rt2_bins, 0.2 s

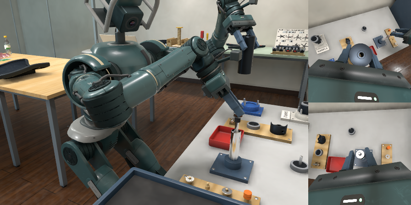R 504 -112 977, 62 14 -77, 25 -97 3, 33. L 472 182 1116, 53 -37 -76, -57 -82 0, 49. Base. Camera 610 -804 1245, -45 82 -35, 88 47 -1

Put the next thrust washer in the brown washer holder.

0 128 128 128 128 128 128 205 128 128 128 128 128 128 167 128 128 128
